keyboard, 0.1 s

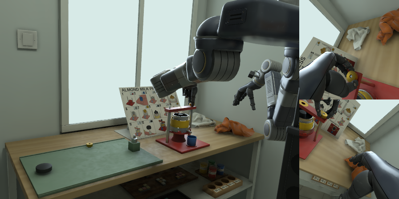R 503 230 1231, 0 100 0, -50 0 87, 96, tips 15 -12 123, 21 106 124, 4 106 125, -13 107 122, -28 104 102. L 241 245 1293, 0 100 0, -14 0 -99, 18, tips 21 -30 124, 25 -66 125, 5 -61 124, -10 -41 57, -22 -41 52. Base. Camera 452, 1 18 98, 100 -6 0

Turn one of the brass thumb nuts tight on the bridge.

L> e3 x15
